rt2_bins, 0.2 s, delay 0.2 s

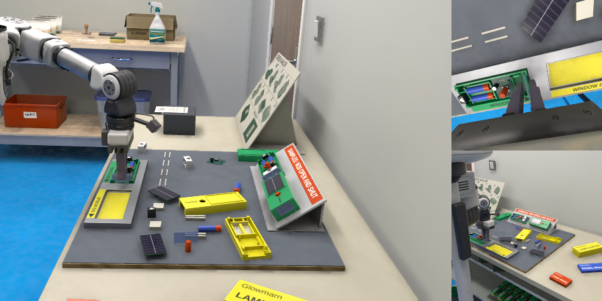R 493 176 871, 0 0 -100, 0 -100 0, 13. Base. Camera 671 -965 1346, 6 94 -33, 100 -5 5

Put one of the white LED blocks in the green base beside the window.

0 149 148 140 129 128 136 226 128 128 128
